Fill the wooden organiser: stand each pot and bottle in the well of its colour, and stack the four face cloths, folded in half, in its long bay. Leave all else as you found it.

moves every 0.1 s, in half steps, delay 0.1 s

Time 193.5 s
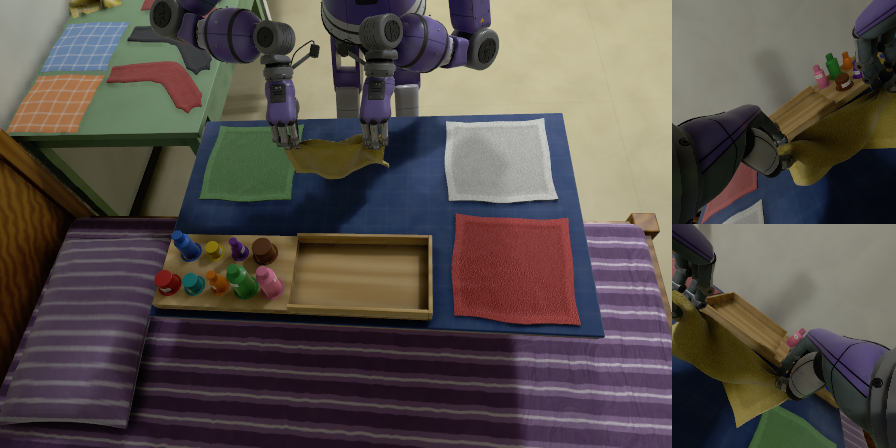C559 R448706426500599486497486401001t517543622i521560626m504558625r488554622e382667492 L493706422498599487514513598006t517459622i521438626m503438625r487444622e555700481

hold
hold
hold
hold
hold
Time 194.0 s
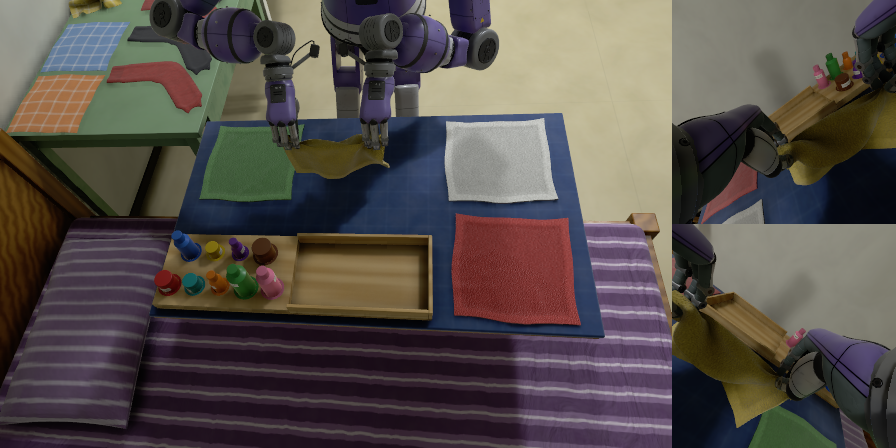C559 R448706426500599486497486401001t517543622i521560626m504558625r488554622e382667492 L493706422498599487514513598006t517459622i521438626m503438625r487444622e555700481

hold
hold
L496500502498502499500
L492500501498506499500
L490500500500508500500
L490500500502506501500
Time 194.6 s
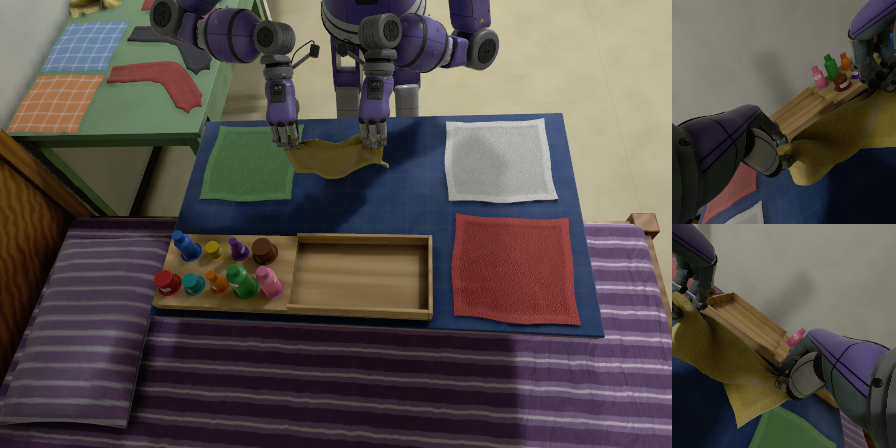C559 R448706426500599486497486401001t517543622i521560626m504558625r488554622e382667492 L492706422499599486516514598006t517459622i521438626m503438625r487444622e555700481

Lt501482492i499516494m501507497r500499500
L497500500500502500500t499497499i499507498m501503499r500496500
Lt498507502i500502500m500501500r500495500
Lt498508502i500501500m500501500
Lt498503501i500502499m500504499r500504500
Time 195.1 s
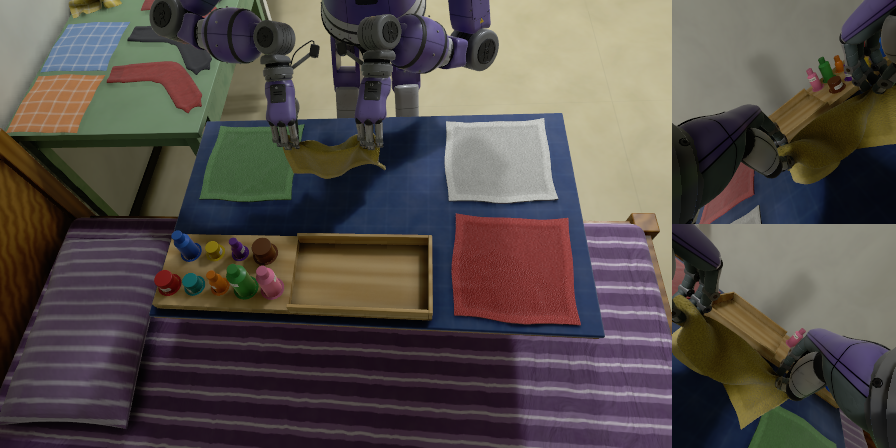C559 R448706426500599486497486401001t517543622i521560626m504558625r488554622e382667492 L491706422498599487519513597012t516464624i521438626m504438626r487440622e555700480

Lm500506500
Lr500505500
Lm500506500r500505500
Lm500507499r500505500
Lm500507499r500506500
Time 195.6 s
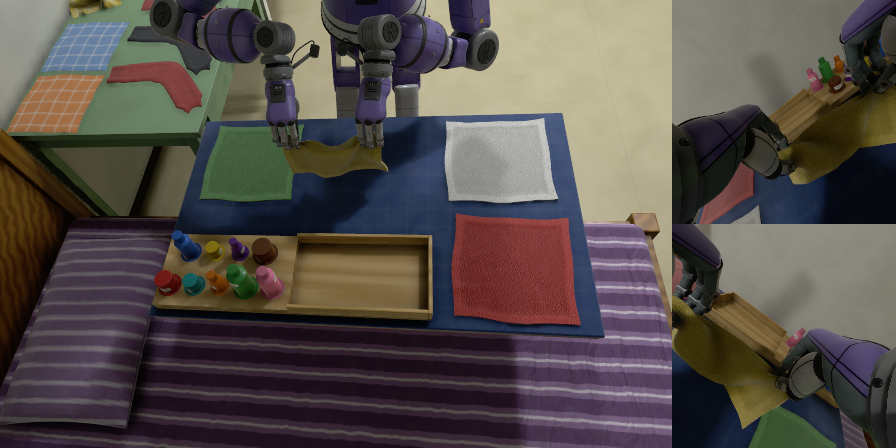C559 R448706426500599486497486401001t517543622i521560626m504558625r488554622e382667492 L491706422498599487519513597012t515468625i521439625m504443626r487445622e555700480

Lm500507499r500506500
Lm501508499
Lt501484495i500506498m501506497r501499500
Lt502471490i500513496m501508495
Lt503462483i499518493m501511493
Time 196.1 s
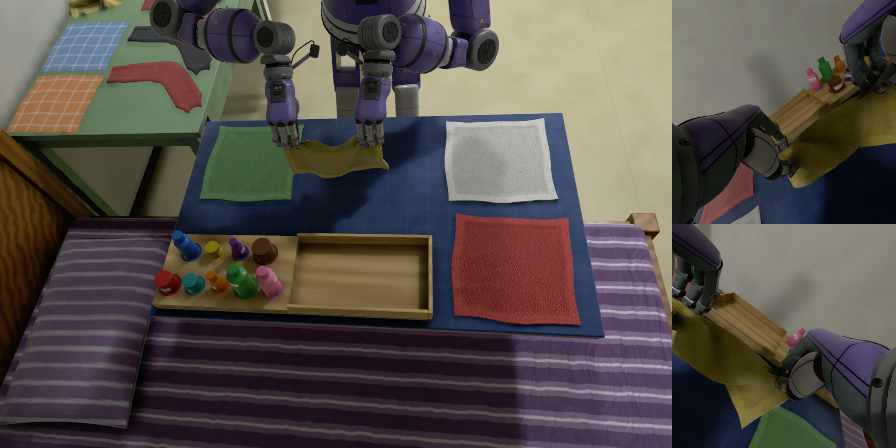C559 R448706426500599486497486401001t517543622i521560626m504558625r488554622e382667492 L491706422498599487519513597010t516469625i521440625m504448627r487452622e555700480

Li499515494
Lr500501499
Li500514494m502514493
Li499515494
hold
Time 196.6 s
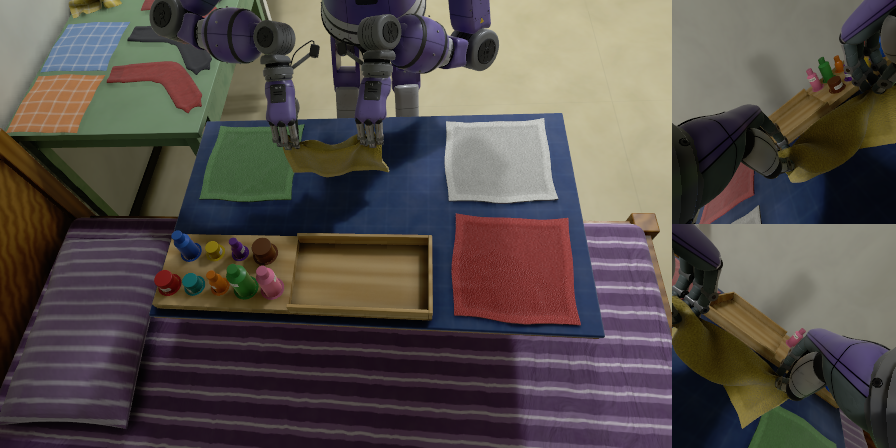C559 R448706426500599486497486401001t517543622i521560626m504558625r488554622e382667492 L491706422498599487519513597006t515465625i522444624m504446627r488450622e555700480

hold
Lt504465484
hold
hold
Lr500501500
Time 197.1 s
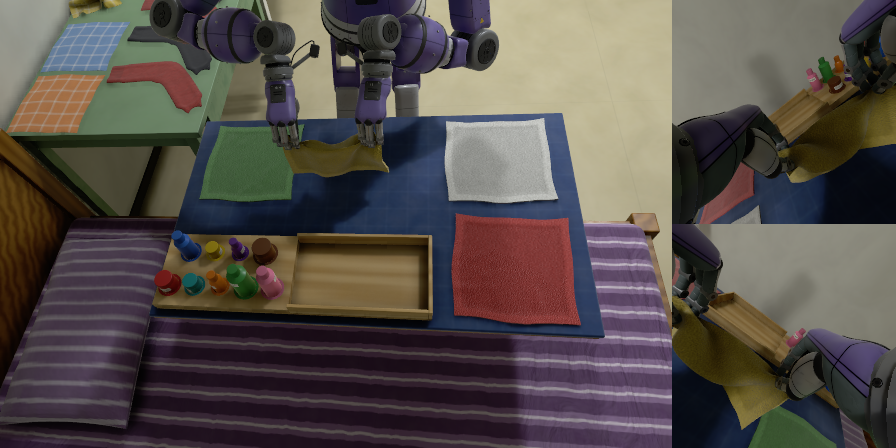C559 R448706426500599486497486401001t517543622i521560626m504558625r488554622e382667492 L491706422498599487519513597006t515465625i520444624m505446627r488450621e555700480

Lm500515493
hold
hold
Li500516493r500501500
Lt505464483r500501500
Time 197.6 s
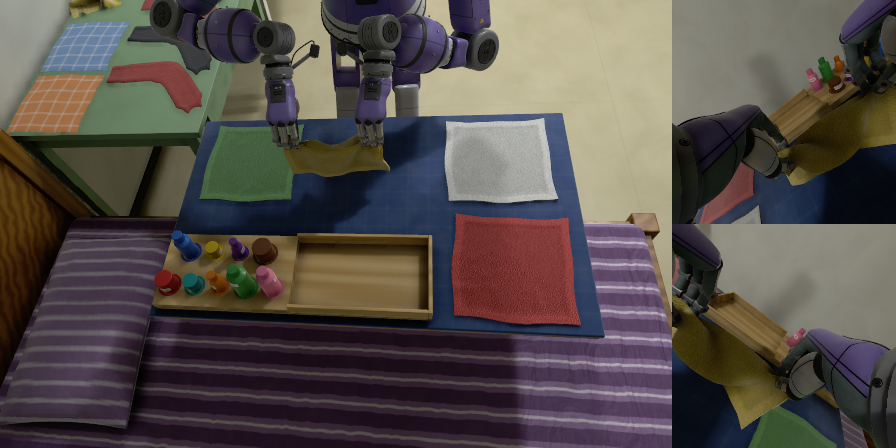C559 R448706426500599486497486401001t517543622i521560626m504558625r488554622e382667492 L491706422498599487519513597005t514465625i520444624m501447627r488451622e555700480

hold
hold
hold
hold
hold
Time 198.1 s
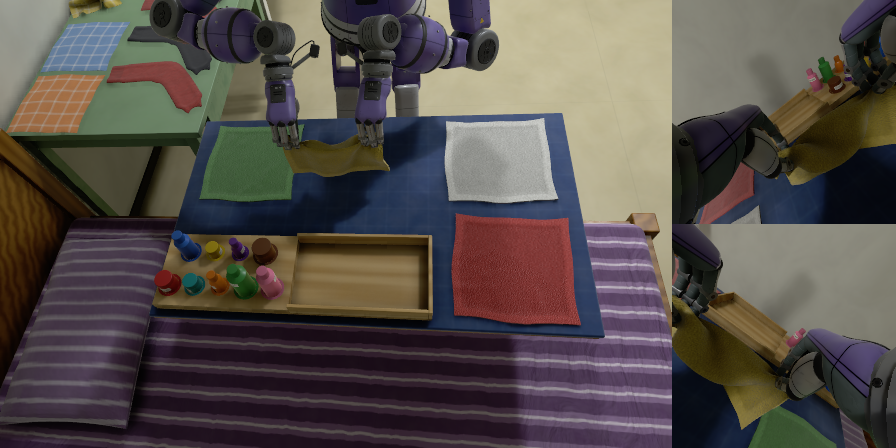C559 R448706426500599486497486401001t517543622i521560626m504558625r488554622e382667492 L491706422498599487519513597005t514465625i520444624m501447627r488451622e555700480

hold
hold
hold
hold
Lt505465484m504513494
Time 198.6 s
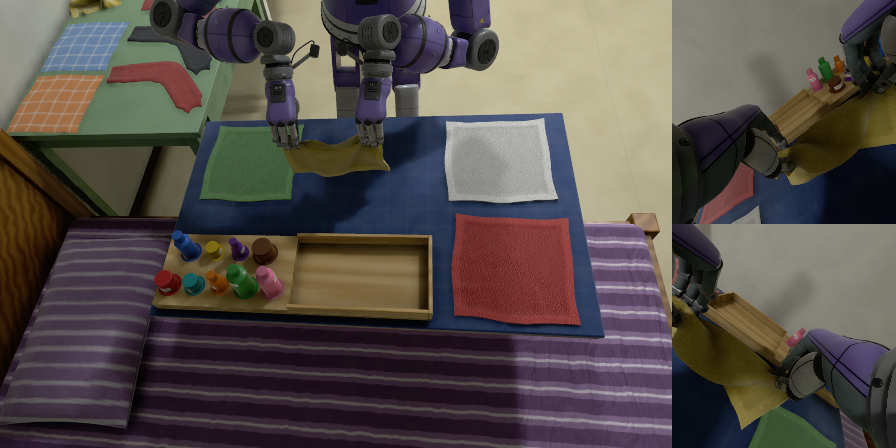C559 R448706426500599486497486401001t517543622i521560626m504558625r488554622e382667492 L491706422498599487519513597005t514465625i520444624m501447627r488451622e555700480

Lt504473489i501511496m504510495r500497500
Lt502489496i501502499m503500497r500493500
Lt500501500i501496501m501493499r500492499
Lt500502500i500495501m500493498r500493499
Lt500502500r500493500
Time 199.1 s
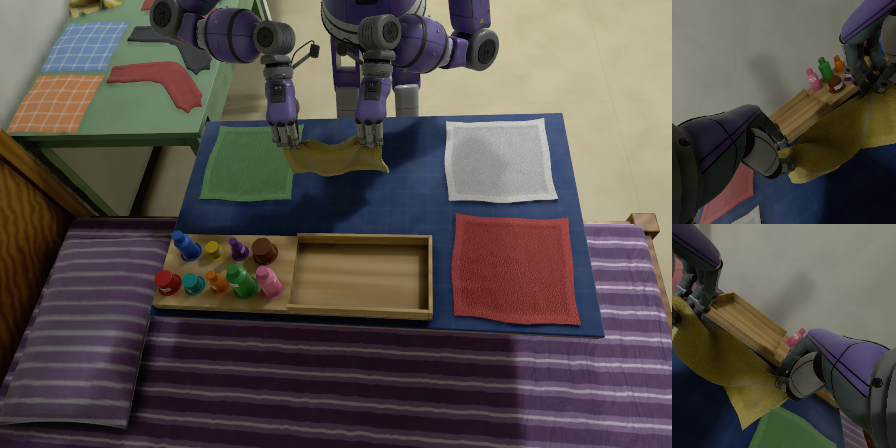C559 R448706426500599486497486401001t517543622i521560626m504558625r488554622e382667492 L491706422498599487519513597013t515467625i521440625m504439626r488443621e555700480

Lt500501499i500498500m501497499
Lm501500500
Li500501500m500501500
hold
Lt500497499i500502499r500504500
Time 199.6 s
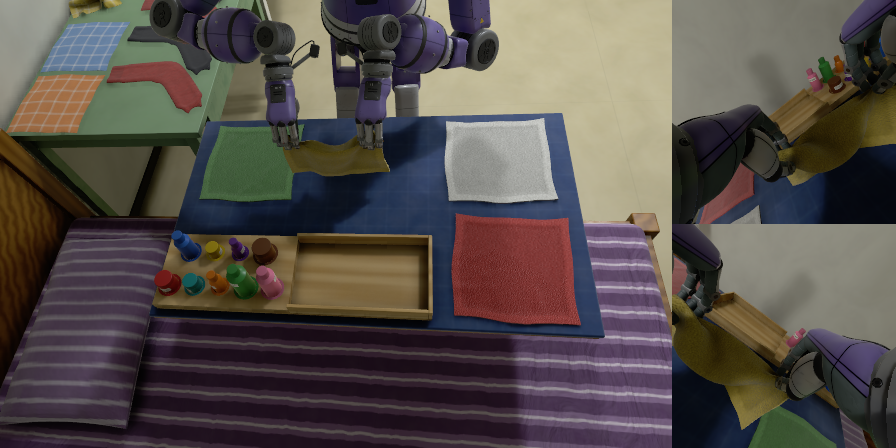C559 R448706426500599486497486401001t517543622i521560626m504558625r488554622e382667492 L491706422498599487519513597016t515469624i521438626m504438625r488438621e555700480

Lt500492498i500504498
Lt501489497i499506498m500502499r500504500
Lt502481494i499510497m500505498
Lt503473488i499515494m501508497
Lt503473488i499516494
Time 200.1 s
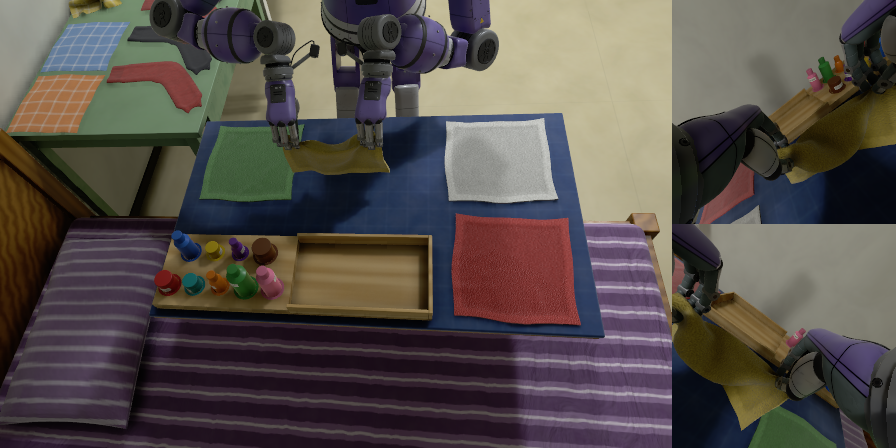C559 R448706426500599486497486401001t517543622i521560626m504558625r488554622e382667492 L491706422498599487519513597008t515463623i521441625m504439624r488443621e555700480

Lt503473488m500508497r500501500
hold
Lt504473487i500517493m500509497r500502500
Lt504473487i500518493r500502500
Lr500502500
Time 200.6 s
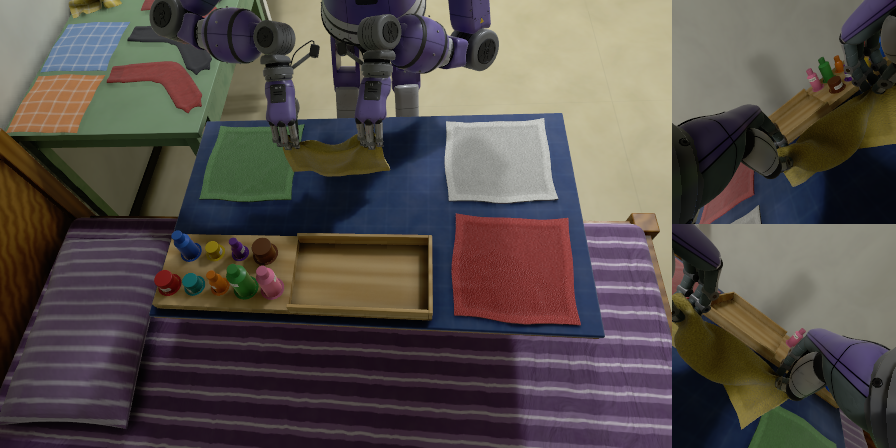C559 R448706426500599486497486401001t517543622i521560626m504558625r488554622e382667492 L491706422498599487519513597006t515461623i521441625m504440625r487444622e555700480

Lm501509496r500502500
Lt504472487i499519493
hold
hold
Lt504471486m500510496r500502500
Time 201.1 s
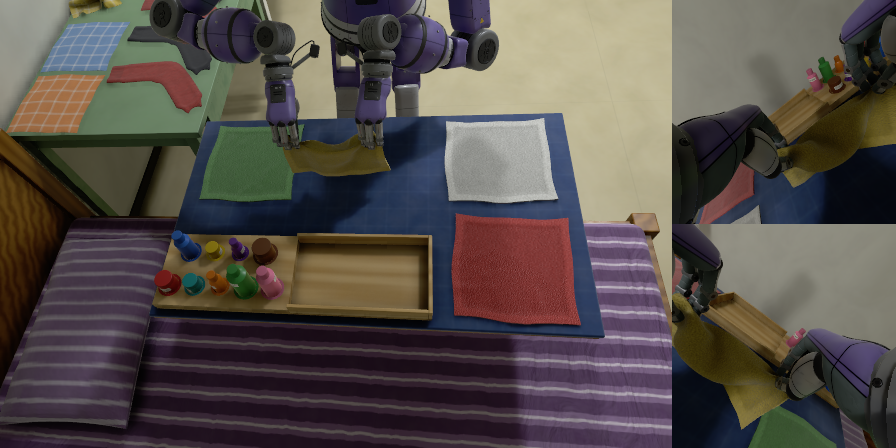C559 R448706426500599486497486401001t517543622i521560626m504558625r488554622e382667492 L491706422498599487519513597006t515462623i519441625m504440625r487445622e555700480

Li501519492
hold
hold
hold
hold
